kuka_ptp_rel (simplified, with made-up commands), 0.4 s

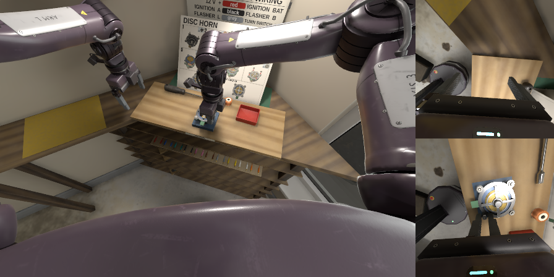R joints 105 15 -117 87 -67 15 -81, 508 -53 78, 0 0 -100, 89 -45 0, 15. L joints 108 22 -130 60 -68 30 15, 625 248 113, 0 0 -100, 92 -39 0, 110. Torso joints 756. Base. Camera 124 -5 590, 50 -5 -86, -9 -100 0

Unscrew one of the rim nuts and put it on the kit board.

R: PTP_REL {A1 -2.86, A2 0.98, A3 4.27, A4 -0.83, A5 -3.98, A6 -2.80, A7 44.24}
L: PTP_REL {A1 0.10, A2 0.06, A3 0.01, A4 0.08, A5 -0.05, A6 0.02, A7 -0.02}
